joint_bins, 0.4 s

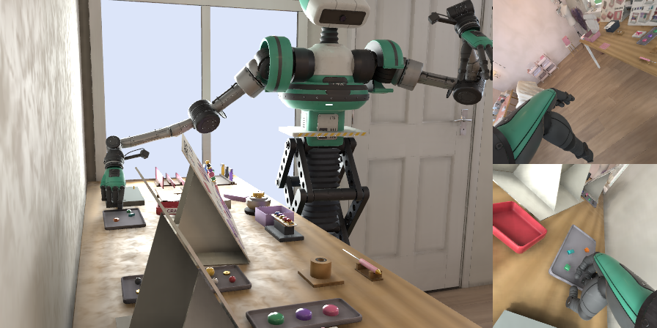R joints -22 43 67 41 78 -74 -91, 97 -733 8, 0 1 -100, 100 3 0, 6, tips 17 32 106, 18 62 108, 6 43 74, -10 40 66, -21 39 60. L joints 55 59 -18 123 65 -106 38, 434 275 439, 0 0 -100, -100 0 0, 96, tips 15 12 123, 21 -106 124, 4 -106 125, -13 -107 122, -28 -104 102. Torso joints 341. Base. Camera 1620 -643 391, -97 21 -15, 21 98 1

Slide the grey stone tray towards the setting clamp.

132 130 126 120 128 130 123 16 128 128 128 128 128 128 128 128 128 128 128 128 128 128 128 128 128 128 128 128 128 128 255 128 128 128 128 128 128 128 128 128 128 128 128 128 128 128 128 128 128 128
